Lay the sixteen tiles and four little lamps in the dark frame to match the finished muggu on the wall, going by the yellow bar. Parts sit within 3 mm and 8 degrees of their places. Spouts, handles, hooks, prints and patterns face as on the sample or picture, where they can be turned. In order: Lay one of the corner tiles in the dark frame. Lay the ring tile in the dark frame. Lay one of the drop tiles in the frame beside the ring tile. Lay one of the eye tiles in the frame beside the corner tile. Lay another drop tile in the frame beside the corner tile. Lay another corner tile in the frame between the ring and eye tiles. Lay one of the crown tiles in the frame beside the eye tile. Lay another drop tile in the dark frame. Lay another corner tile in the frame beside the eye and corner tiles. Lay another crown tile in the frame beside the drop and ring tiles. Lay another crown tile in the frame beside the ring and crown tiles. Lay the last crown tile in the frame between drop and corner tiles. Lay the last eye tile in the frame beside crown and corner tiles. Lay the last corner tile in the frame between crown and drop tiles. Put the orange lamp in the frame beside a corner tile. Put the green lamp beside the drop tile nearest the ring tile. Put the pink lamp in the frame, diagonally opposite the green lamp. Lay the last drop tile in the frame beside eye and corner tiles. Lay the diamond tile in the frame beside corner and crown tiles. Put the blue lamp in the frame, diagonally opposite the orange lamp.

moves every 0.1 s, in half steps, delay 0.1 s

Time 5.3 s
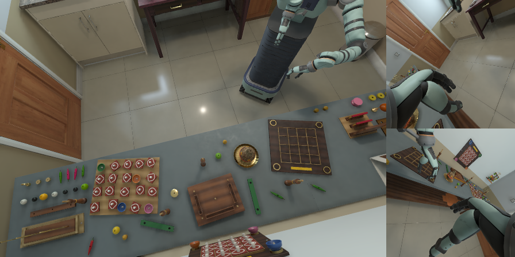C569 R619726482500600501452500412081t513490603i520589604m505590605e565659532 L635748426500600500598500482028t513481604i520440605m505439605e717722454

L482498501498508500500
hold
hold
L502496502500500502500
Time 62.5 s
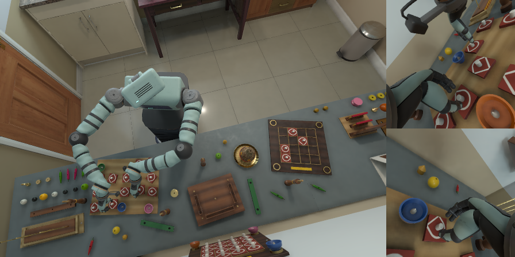C569 R358783239500600500456500410029t512519605i520560605m506560605e329726324 L398783260500600500520500598028t512481605i520440606m506440605e474723306

hold
hold
R505510503t500504500i500497500m500497500 L504508501t500496500i500504500m500503500e494508499
R507522505t500506500i500495500m500495500 L504522499t500494500i500506500m500505500e496512501
R505522503t500506500i500495500m500495500 L504524499t500494500i500506500
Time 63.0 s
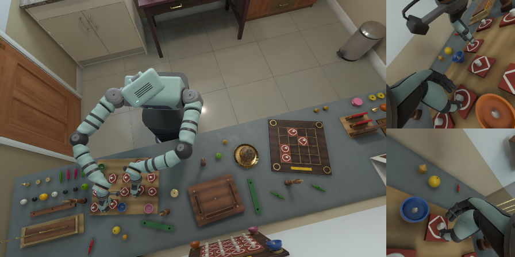C569 R358785239500600500456500410024t512521605i520558605m506558605e330727324 L399785260500600500520500598023t512478605i520443606m506442605e473724306

R502516502t500505500i500495500m500495500 L502516502t500495500i500506500m500505500
R503508504t500505500i500495500m500495500 L503506504t500495500i500506500m500505500
Rt500505500i500495500m500495500 Lt500495500i500506500m500505500
Rt500505500i500494500m500494500 Lt500494500i500506500m500505500
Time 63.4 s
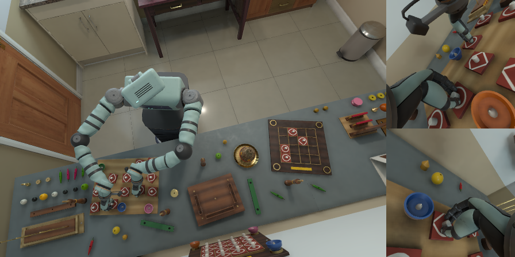C569 R358788239500600500456500410012t513527605i520552606m506551605e330728324 L399788260500600500520500598011t513472605i520450606m506448605e473725306

Rt500505500i500494500m500494500 Lt500494499i500507499m500505500
Rt500502500i500494500m500499500 L502498502t500499499i500501499m500505500
R502492502t500503499i499498499m499498499 L502494502t500496499i500504499m500501500
R502472502t501508497i499497498m499496498 L502476502t501492498i499505499m499501499
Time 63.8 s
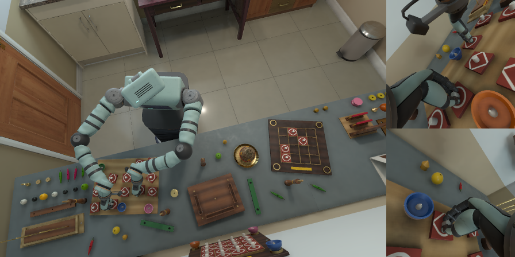C569 R358788239500600500456500410007t512528605i521548606m506549606e330728324 L399788260500600500520500598007t512472605i520452606m506452606e473725306

R503448504t501510497 L504452501t501489497i499506498m499502498
R510422511500492500500t501508498e499462504 L512426502500508500500t501491497i499505498
R521406519500482500500t501506498 L524414500500518500500
R544412536500476500500 L550420497500524500500
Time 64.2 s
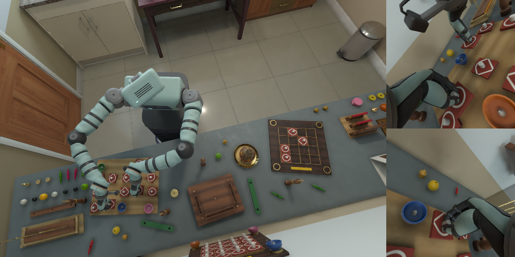C569 R361773241500600500462500408006t513530605i521549605m505548606e328720326 L401774259500600499527501596005t512470604i521453606m505451605e478718307

R564432551500474500500t501507498i499496499 L575438491502528500500t502492498
R573448556500476500500t500508498 L591454486502530500500i498506498m500504498
R573460556502476500500t500509497i499495498m500496498 L597464486500530500500t502490497
R560470548502480500500 L593470486500528500500
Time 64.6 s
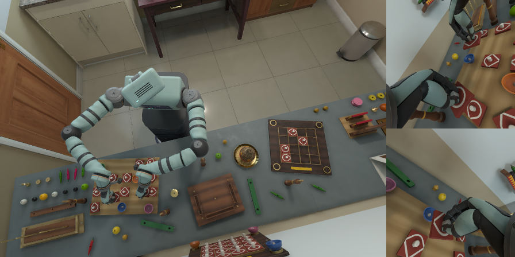C569 R375761252500600500480500402005t512530605i521549605m505548606e326714329 L420763256500600500547500588005t512470605i521453606m505451605e499715308

R542478534500486500500 L585472489502526500500
R521488519 L568478492502522500500
R507494507502498500500 L547486493500514500500
L524492496500508498500
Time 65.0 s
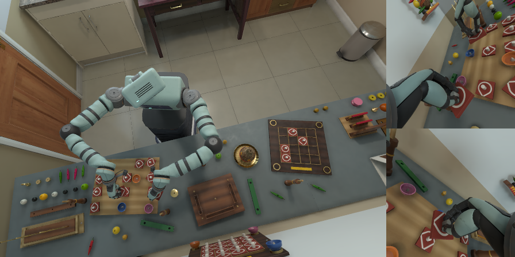C569 R381759257500600500486500401005t512530604i521548605m505548605e326712329 L435759254500600500561500579005t512470605i521453606m505451605e512717312

L506494501
hold
hold
hold
hold
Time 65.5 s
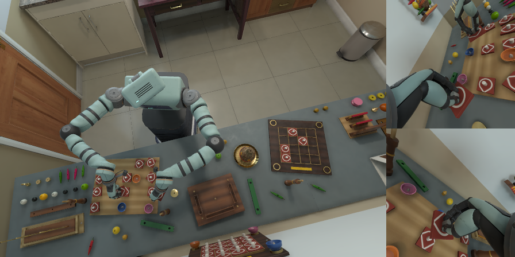C569 R381759257500600500486500401005t512530604i521548605m505548605e326712329 L435759254501600500562500579005t512470605i521453606m505451605e513717312

hold
L498498502
hold
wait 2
B500502502
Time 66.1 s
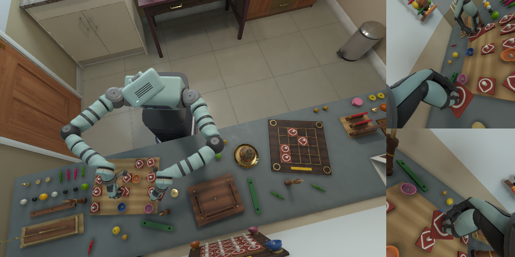C569 R381759257500600500486500401005t512530604i521548605m505548605e326712329 L435759254501600500562500579005t512470605i521453606m505451605e512717312

B501508509
B501518519
B501527528
B501536538
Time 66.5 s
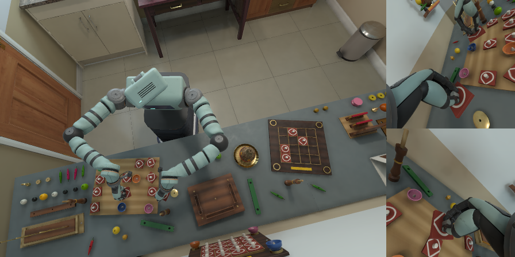C569 R395759253500600500491500400005t512530604i521548605m505548605e339712323 L450759253501600500558499582005t512470605i521453606m505451605e525717316

L509496503 B501544546
B501550553
B501556560
B501561565
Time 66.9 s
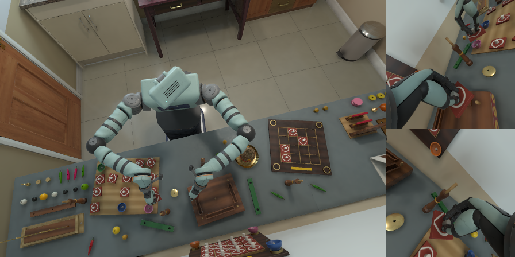C569 R444759249500600500508500400005t512530604i521548605m505548605e376712308 L498759258501600500544499590005t512470605i521453606m505451605e562717331

B501565568
B501567571
B500567572
B500567572
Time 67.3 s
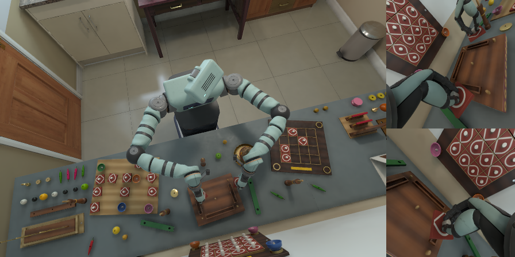C569 R510759255500600500529500404005t512530604i521548605m505548605e430712299 L561759275500600501523499597005t512470605i521453606m505451605e606717361

B501566570
B501563567
B500559563
B501553557
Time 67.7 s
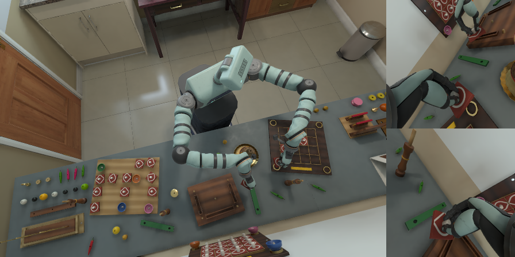C569 R570759275499600500548500412005t512530604i521548605m505548605e482712300 L616759305500600500503500600005t512470605i521453606m505451605e642717398

B501546549
B501539542
B501531533
B501523524
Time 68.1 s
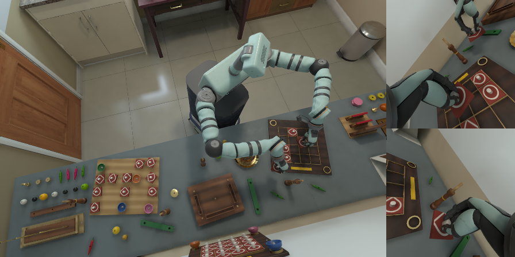C569 R605759293499600500559500419005t512530604i521548605m505548605e515712307 L646759329500600500490500599005t512470605i521453606m505451605e660717424

B501513514
hold
hold
hold
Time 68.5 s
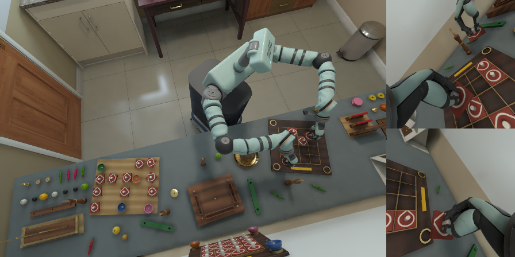C569 R611759297500600500561500421005t512530604i521548605m505548605e521712309 L651759334500600501487500599005t512470605i521453606m505451605e663717429

hold
hold
hold
hold
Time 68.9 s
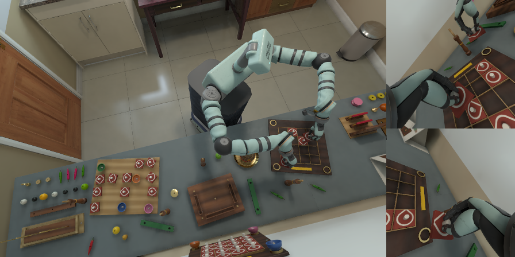C569 R611759297500600500561500421005t512530604i521548605m505548605e521712309 L651759334500600500487500599005t512470605i521453606m505451605e663717430

hold
R505502521500496500500t502508498i498495499 L509502509500504500500t503491497i498507497
R515508546498492500500 L523508521498510500500
R526514569498488500500 L537518533498518502500
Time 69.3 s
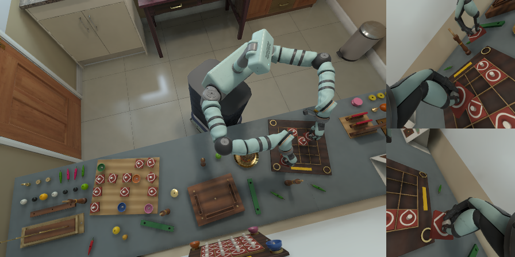C569 R612760301500600500563500423005t513530605i520549606m505548605e523712309 L654760335500600500491500600005t512470605i520453605m505452605e665718432

R533518586498484500500 L548522539499522504500
R536522594498482500500 L555528542498524502500
R537524596498482500500 L553532543496526503500
R534530592498482500500 L548542537496528503500
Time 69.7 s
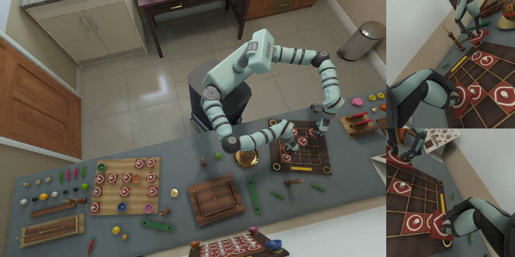C569 R621766321499600498573499431006t513530605i520549606m505548605e533714312 L665767344498600499509502600005t513470605i520453605m505452605e668726441

R531540586498482502500 L541552530496526503500
R524556569500482502500 L525558520498522502500
R516566550500484500500 L512556510498518500500
R506560525500490500500t500508497i499495498 L503544504500510500500
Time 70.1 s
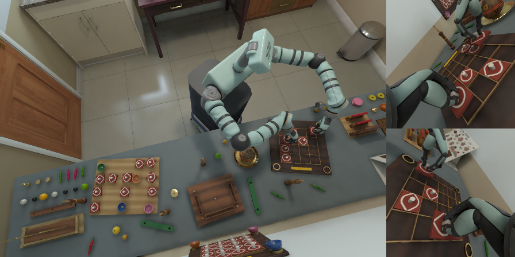C569 R627778336498600496581499442006t513530605i520549606m505548605e543721315 L672780349495600497526504596005t513470605i520453605m505452605e669736444

R499544508t500507498i499496499m500497499 L496528503
R496522503t500506498 L494512501500500498500
L496500501
R498496500500500498500
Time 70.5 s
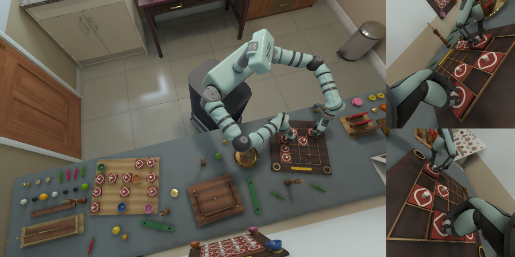C569 R627784337498600496582500443006t512530605i520549606m505548606e545725315 L672784349496600497527504596005t513470605i520453605m505452605e669738444

hold
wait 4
R496496501
R496496499t500508498i499496498
hold
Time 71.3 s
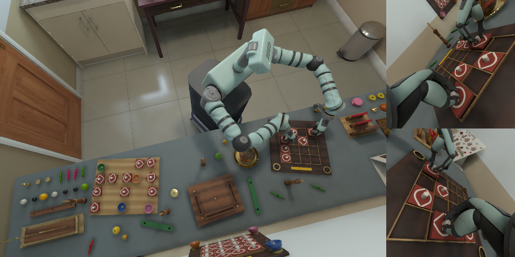C569 R627784337499600496582499443006t512530605i520549606m505548606e544725315 L672784349496600497527504596005t513470605i520453605m505452605e669738444

hold
hold
R496498501503498495500m500496498 L496500501502504498500t501490497i498506498
R496500501505496493500t501508497i499495498 L496504501502508498500
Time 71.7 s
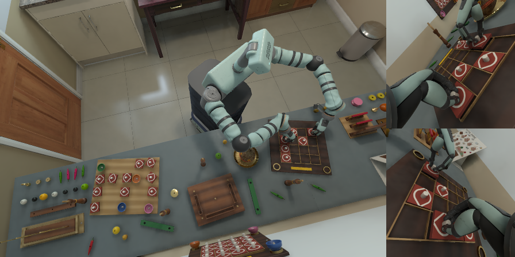C569 R627784337499600497582499443006t512530605i520549605m505548606e543726314 L672784349496600497528504596005t513470605i520453605m505452605e669738443

R496502499505496493500 L498508498
R498504498t501509497 L498512500
R498506500
R498510502 L496500503
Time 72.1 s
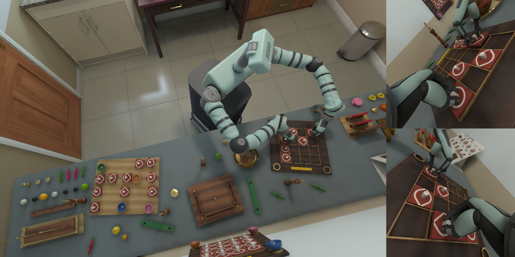C569 R627786337503600500583497445006t512530604i520548605m506548605e542728313 L672787349497600498531503595005t512470604i520452606m505452605e668740443

R496508503 L496498501
L498498500
hold
hold
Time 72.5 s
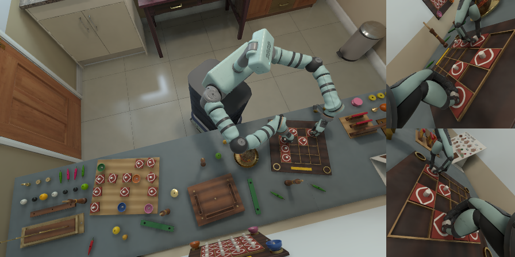C569 R627787337503600500583497445006t512530604i520548605m506548605e542729313 L672787349497600498531503595005t512470604i520452606m505451605e668740443

R498496500
hold
Rt500507498i500496499m500497499 Lt501493498i499505498m500503499
R498498500t500502500i500499500m500499500 L496498501t500498500i500502500m500501500
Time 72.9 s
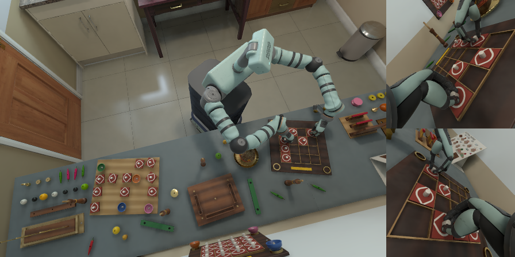C569 R627787337503600500583497445006t512530604i520548605m506548605e542729313 L672787349497600498531503595005t512470604i520452606m505451605e668740443

R498500502t500499500i500501500m500501500 Lt500501500i500499500m500499500
Rt500499500i499501500m500501500 Lt500501500i500499500m500499500
R498494500t500498500i499502500m500502500 L498494500t500502500i500498500m500498500
R498476500t500497500i500502500m500503500e500484500 L498478500t500502500i500497500m500497500
